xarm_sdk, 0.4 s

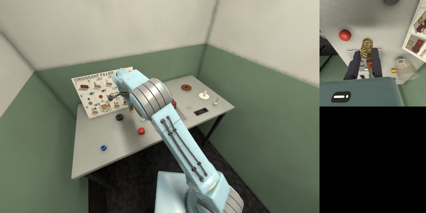R 502 428 159, 0 0 -100, 79 62 0, 27. Base. Head 5 45. Camera 21 191 647, 70 6 -71, 8 -100 0
arm.set_servo_cartesian([502.0, 427.7, 159.0, -179.8, -0.1, 128.0])
arm.set_gripper_position(325)
base.move(0.0, 0.0, 0.0)
head.move(4.8, 45.2)

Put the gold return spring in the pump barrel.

arm.set_servo_cartesian([541.9, 365.0, 208.7, -179.7, -0.1, 165.4])
arm.set_gripper_position(269)
head.move(4.7, 45.2)
